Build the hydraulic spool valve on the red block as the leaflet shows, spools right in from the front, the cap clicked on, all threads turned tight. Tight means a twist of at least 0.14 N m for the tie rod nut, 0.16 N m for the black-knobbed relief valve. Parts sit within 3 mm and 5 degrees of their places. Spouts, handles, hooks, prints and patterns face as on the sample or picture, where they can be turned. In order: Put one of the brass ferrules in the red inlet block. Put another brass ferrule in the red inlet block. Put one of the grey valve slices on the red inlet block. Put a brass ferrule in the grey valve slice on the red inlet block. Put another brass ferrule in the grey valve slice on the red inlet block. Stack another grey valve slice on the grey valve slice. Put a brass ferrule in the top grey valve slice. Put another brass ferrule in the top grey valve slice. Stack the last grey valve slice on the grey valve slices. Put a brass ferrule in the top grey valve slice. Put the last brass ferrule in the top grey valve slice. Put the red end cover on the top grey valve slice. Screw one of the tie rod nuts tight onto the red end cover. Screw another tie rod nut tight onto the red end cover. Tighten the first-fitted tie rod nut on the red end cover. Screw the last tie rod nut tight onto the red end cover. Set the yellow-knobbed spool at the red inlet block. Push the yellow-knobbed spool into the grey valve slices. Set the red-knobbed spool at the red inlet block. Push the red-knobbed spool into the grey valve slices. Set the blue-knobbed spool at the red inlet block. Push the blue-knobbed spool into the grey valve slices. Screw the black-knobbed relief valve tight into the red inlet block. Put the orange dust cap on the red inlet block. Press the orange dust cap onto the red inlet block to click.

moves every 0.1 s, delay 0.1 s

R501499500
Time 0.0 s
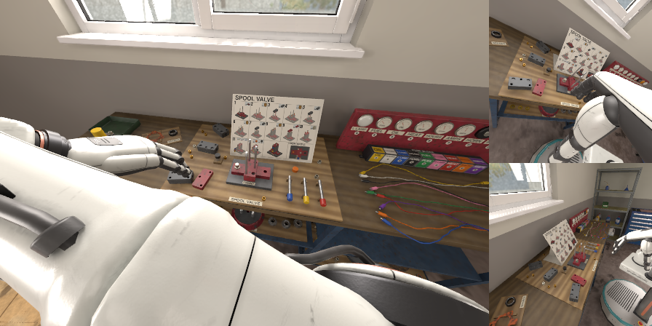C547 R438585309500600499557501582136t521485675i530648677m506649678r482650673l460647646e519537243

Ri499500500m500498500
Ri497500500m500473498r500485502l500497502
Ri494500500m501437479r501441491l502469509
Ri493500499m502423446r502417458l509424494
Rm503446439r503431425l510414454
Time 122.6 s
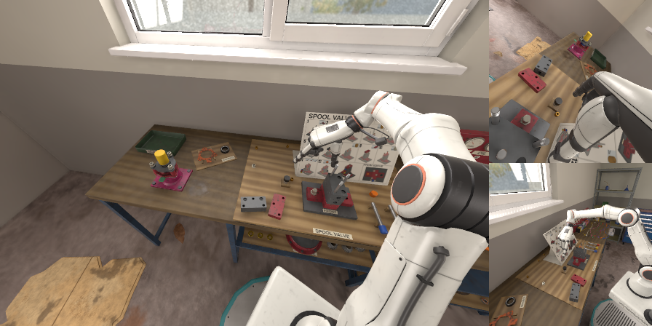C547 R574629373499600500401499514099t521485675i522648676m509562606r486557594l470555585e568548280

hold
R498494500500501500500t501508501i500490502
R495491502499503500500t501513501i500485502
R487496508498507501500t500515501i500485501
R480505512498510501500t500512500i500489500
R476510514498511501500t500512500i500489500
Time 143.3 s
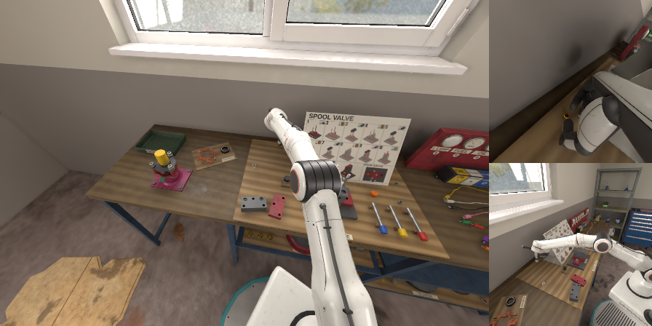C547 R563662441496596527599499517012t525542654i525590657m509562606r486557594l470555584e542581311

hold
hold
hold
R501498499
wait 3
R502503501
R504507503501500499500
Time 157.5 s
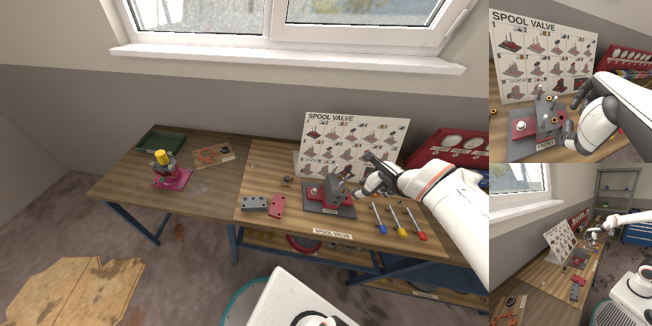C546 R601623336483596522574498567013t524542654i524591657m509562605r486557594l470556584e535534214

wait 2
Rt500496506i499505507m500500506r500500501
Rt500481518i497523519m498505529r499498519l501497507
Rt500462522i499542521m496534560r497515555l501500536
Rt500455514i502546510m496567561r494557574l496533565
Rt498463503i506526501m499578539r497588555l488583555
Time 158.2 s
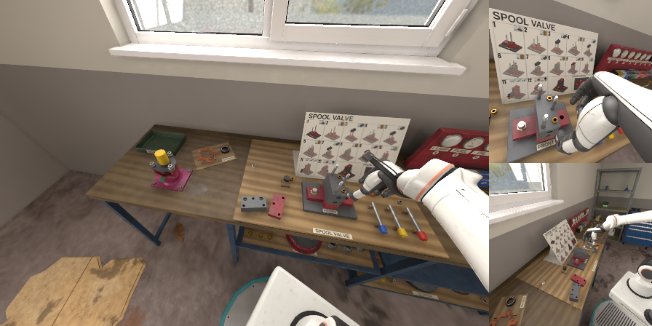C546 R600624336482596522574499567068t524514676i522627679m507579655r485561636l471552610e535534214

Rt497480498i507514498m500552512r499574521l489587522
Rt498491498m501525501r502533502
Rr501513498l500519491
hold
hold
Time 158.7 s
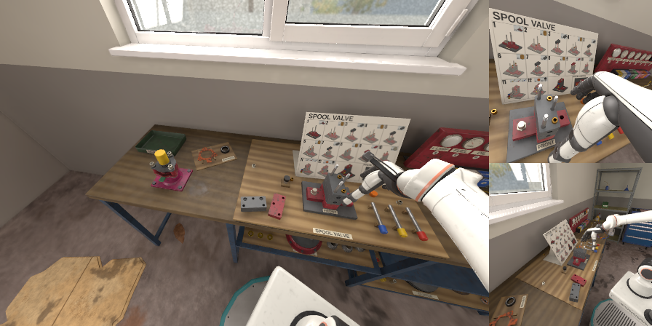C546 R601624336482596522574499567136t522485675i530649677m506649678r483647674l461642648e535534214

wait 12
R501498499t500504501i500497501l499501500
R501492499t500510501i500490501m500494500r500494500l499493503
R500483500500499500500t500515501i500485501m500488500r500489500l500490505
R498474500499496499500t499513500i500488500m500488500r500489500l500494503
R493470501498492498500t499512500i500489500m500488500r500489500l500496502
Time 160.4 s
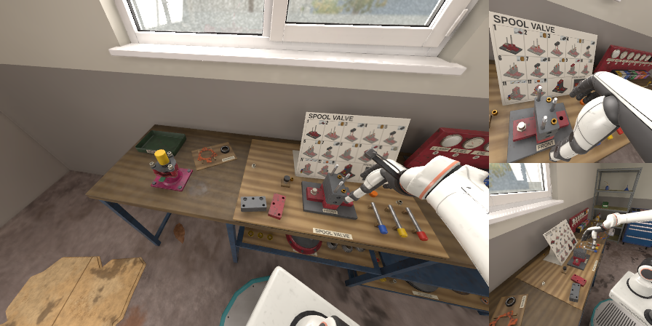C547 R601620336482596522574498567124t522495677i530638678m506643678r483643673l460636651e534534213

R478476502498490497500t500512500i500489500m500488500r500489500l500493503
R462487503498489497500t500514500i500489500m500488500r500489500l501490503
R452496503498489498500t500512500i500489500m500488500r500489500l501489502
R450499504498489498500t500510500i500489500m500488500r500489500l500489500
R448500504498489498500t500502500i500495500m500488500r499489500l500491500
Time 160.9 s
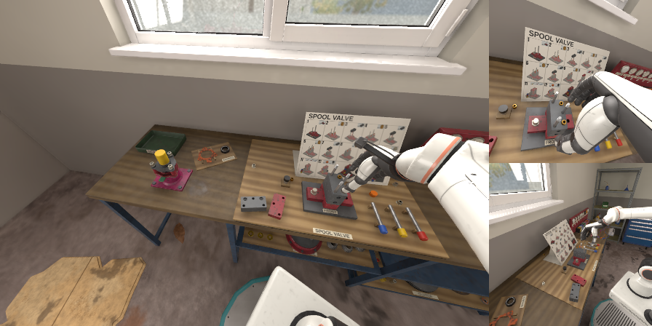C546 R586610337485598515561497579085t521515677i530620678m506623678r483625673l461624655e534536206

R448500504498489498500t500502500i500495500m500495500r499490500l500496500
R448501504498489499500t500502500i500497500m500495500r500495500l500498500
R449503504498488499500t500503500r500497500
R450506504498488498500i500498500m500498500
R451510504498489498500t501512499i500493499m500496499
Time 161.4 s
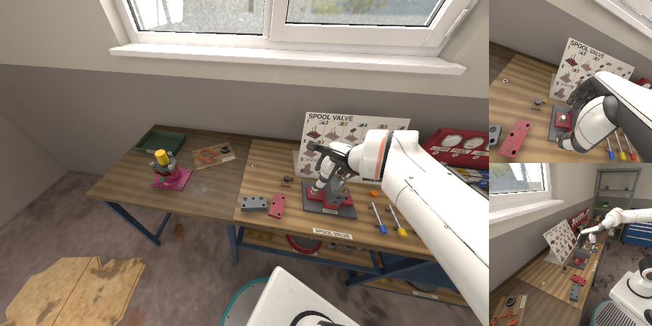C546 R559611338488599509544498590069t521521677i530611678m506611678r482613673l461615655e543538199

R453517503498489499500t500501500i500499500m499500500
R456522503498489499500i500502500m500501500
R459528503499488498500
R460532503499488498500
R461535502499489499500
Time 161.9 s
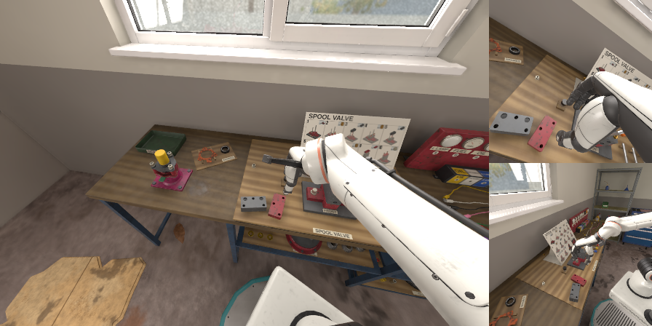C546 R535620340493600503524499597066t521523677i530610678m506611678r482612673l461614655e552536205

R461536502500489498500
R462537502500489498500
R463536501500489498500
R467533501500490499500
R472530501500492499500
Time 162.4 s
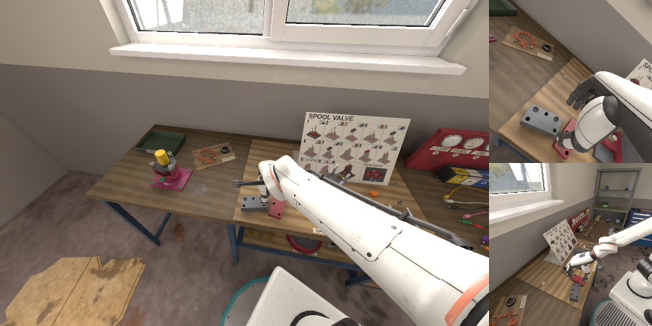C547 R515639341499600500504500600067t521523677i530611678m506611678r482612673l461614655e552532220

R483524500500495500500
R494518499
R500509498
R501503499500500501500
hold
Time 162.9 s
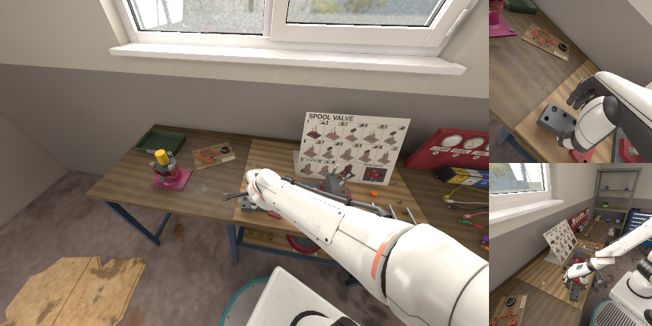C547 R507650341501600500496500600067t521523677i530611678m506611678r482612673l461614655e549531229

hold
hold
R501506499
R502513499
R502518499500500501500
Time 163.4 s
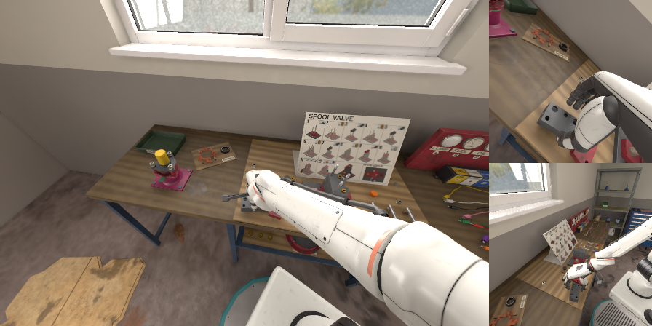C547 R507652342500600500496500600067t521523677i530611678m506611678r482612673l461614655e549531230

R502519500
R502518499
R502514499
R501507499
hold
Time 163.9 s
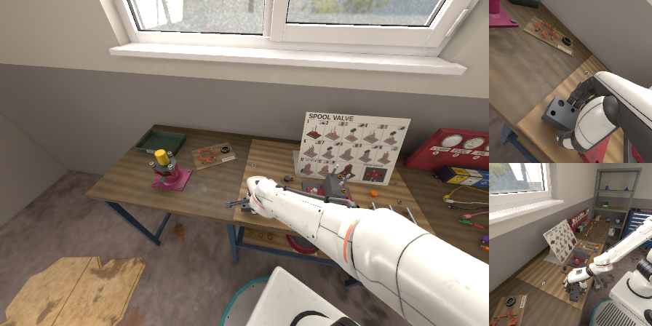C547 R508661342500600500496500600067t521523677i530611678m506611678r482612673l461614655e546531235

hold
Rt500503500i500497500m500497500r500497500l500498500
Rt500505500i500495500m500495500r500494500l500495500
Rt500505500i500495500
Rt500504500i500495500m500495500r500494500l500495500
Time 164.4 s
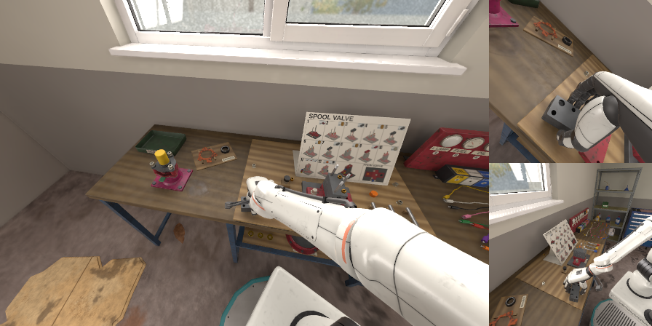C547 R507662342500600500496500600060t521526677i530607678m506607678r482608673l461611655e546531236

Rt500504500i500495500m500495500r500494500l500495500
Rt500504500i500495500m500495500r500494500l500495500
Rt500504500i500501500m500501500r500499499l500495500
Rt500507499i500496499m500499499r500497499l500496500
Rt501522495i500488497m500494498r501496499
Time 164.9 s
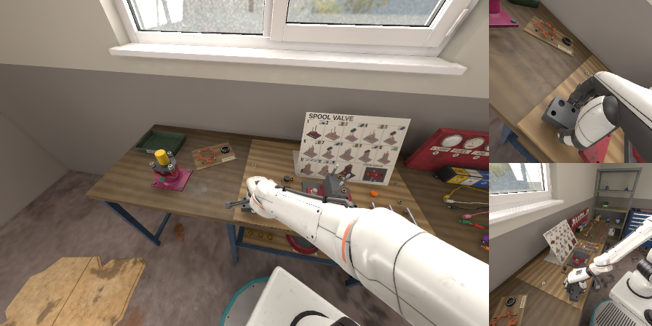C547 R507662342500600500496500600054t521529677i530604678m506604678r482603673l461603655e546531236

Rt503535490i499480495m500489497r501495499
Rt503538489i499479495m500489497r501494499
Rt503538488i499478495m500488497l500498500
R501499500
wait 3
R501499500500501500500
R501495500
R501487500
R503478500501502500500
